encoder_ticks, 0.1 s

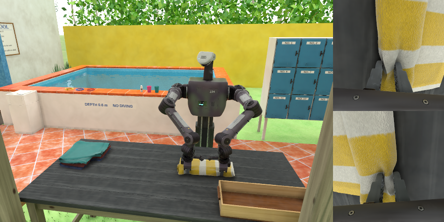R joints 86 11 -120 63 -72 26 52, 483 -108 30, -33 0 -94, 94 0 -33, 16. L joints 88 13 -122 68 -70 25 55, 470 110 31, -33 0 -94, -94 0 33, 19. Torso joints 765. Base. Camera 1750 -44 898, -93 -15 -34, -16 99 -1
3032,2173,677,2761,1226,2342,2637,16,3048,2198,665,2823,1251,2338,2674,19,765,0,0,2048

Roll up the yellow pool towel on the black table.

3030,2179,679,2770,1228,2338,2640,10,3046,2202,666,2834,1253,2327,2683,14,764,0,0,2048
